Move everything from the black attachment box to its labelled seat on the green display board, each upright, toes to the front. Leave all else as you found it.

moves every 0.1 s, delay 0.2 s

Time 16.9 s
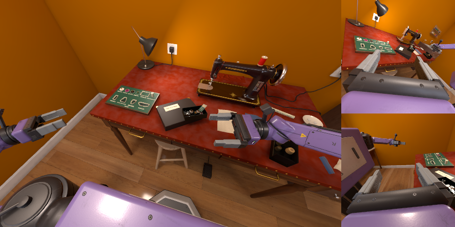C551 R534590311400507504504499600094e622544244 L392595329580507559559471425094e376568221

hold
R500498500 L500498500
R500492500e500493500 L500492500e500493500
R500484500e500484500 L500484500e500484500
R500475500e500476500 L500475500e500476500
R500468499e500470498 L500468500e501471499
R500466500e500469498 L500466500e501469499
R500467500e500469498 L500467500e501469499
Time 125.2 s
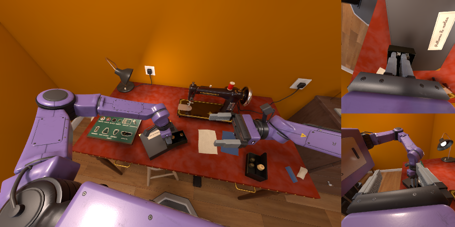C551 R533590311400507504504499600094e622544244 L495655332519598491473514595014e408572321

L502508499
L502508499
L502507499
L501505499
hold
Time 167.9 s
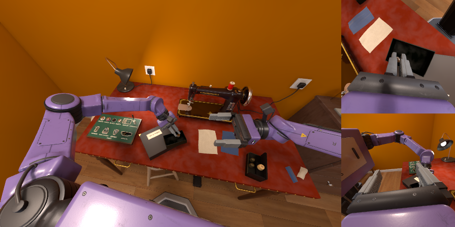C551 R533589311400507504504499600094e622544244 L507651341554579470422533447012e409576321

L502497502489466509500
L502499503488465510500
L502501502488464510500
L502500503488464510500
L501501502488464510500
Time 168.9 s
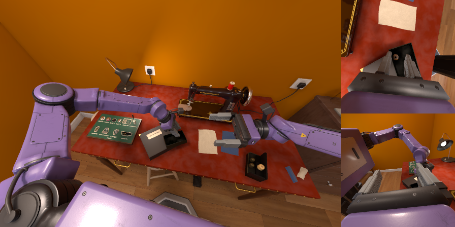C551 R533589311400507504504499600094e622544244 L509649343548587494495496400036e411565322

L499501501488464510500
L500501501488464510500
L499501501488464510500
L500500501489464511500
L499500501489464511500
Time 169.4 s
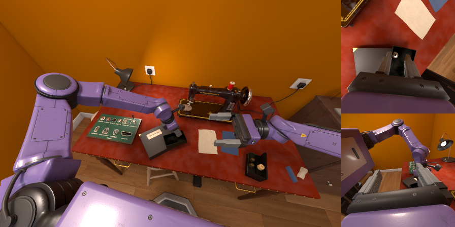C551 R533589311400507504504499600094e622543244 L509650343536593501547482413036e417558323

L500500500488465511500
L500501500488465510500
L500500500488465510500
L500500499489464510500
L500500499489464510500
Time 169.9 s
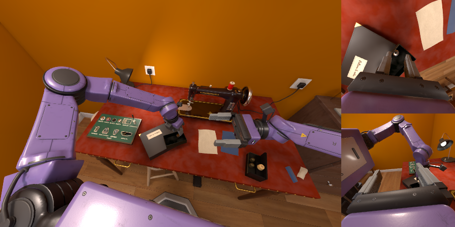C551 R533589311400507504504499600094e622543244 L508650343524597500580480444036e425555325

L500500498489464510500
L500500498489465510500
L500501498488465510500e519499502
L500501498489466510500
L500503498491472508500
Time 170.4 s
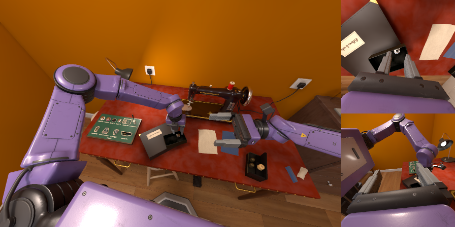C551 R533589311400507504504499600094e622544244 L509650343511599492599488495036e432554326

L500505498493480506500
L500505498496488504500
L500505499
hold
hold
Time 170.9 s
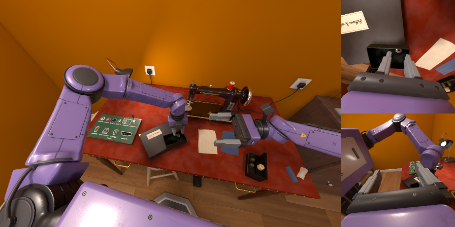C551 R533590311400507504504499600094e622544244 L509652342507599487598496518036e436555326

hold
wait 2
L500501500500500500492
L501503500
L501506500
L501507499
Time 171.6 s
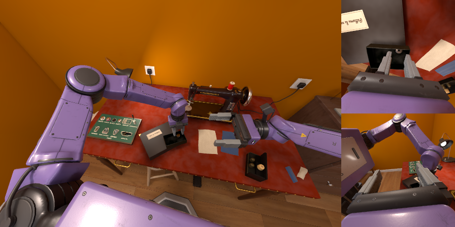C551 R533589311400507504504499600094e622544244 L509652342506599487598496518028e436555326

L500507499
L500507499
L500507499
L500508499
L500508499
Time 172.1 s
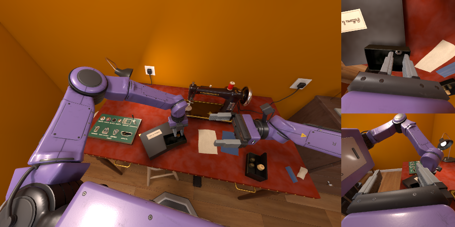C551 R533590311400507504504499600094e622544244 L509655342506599487598496519028e437557327

L500508499
L501507499
L501507499
L501507499
L500508499
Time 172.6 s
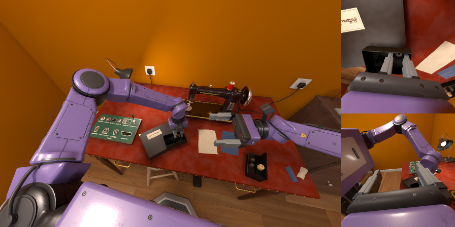C551 R533589311400507504504499600094e622544244 L509658341506599487598496519028e438559327

L500506499
L500504499
hold
hold
hold
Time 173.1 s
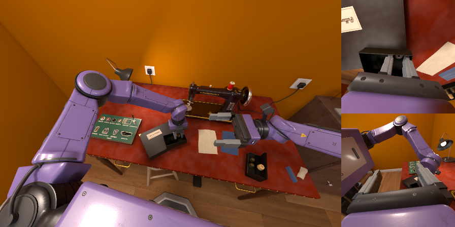C551 R533589311400507504504499600094e622544244 L509660341506599487598496519028e439560327

L500500500500499500484
hold
hold
hold
hold
L500496500
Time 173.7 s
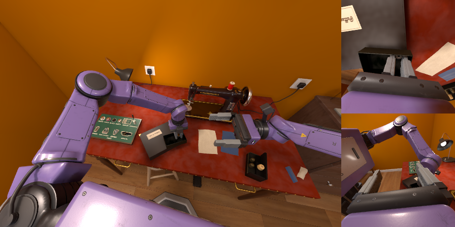C551 R533589311400507504504499600094e622544244 L509660341506599487598496519020e439560327

L499491501
L499483502
L498477503
L498477503
L499481503
L499488501
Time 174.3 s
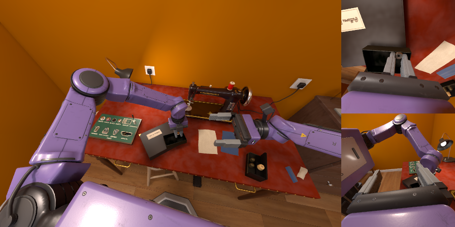C551 R533589311400507504504499600094e622544244 L509654342507599487598496520020e437557327

L500493501
hold
L500498500
hold
hold
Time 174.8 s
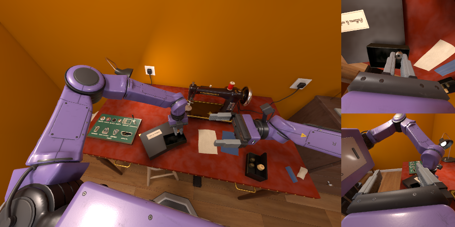C551 R533590311400507504504499600094e622544244 L509651342506599487598496519020e436555326

hold
L495483502
L486468504
L466465511501499500500
L445474516501499501500
L428487521502498502500
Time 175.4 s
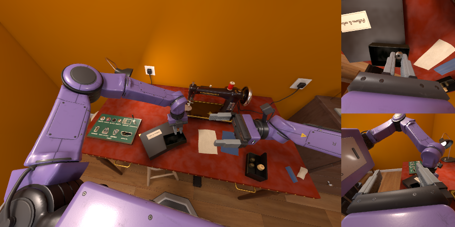C551 R533590311400507504504499600094e622544244 L505644343507599488598496519020e431551325

L420495524502498502500
L417499525502497502500e445495478
L416500525502497502500
L416500524502497503500
L415501524503497503500
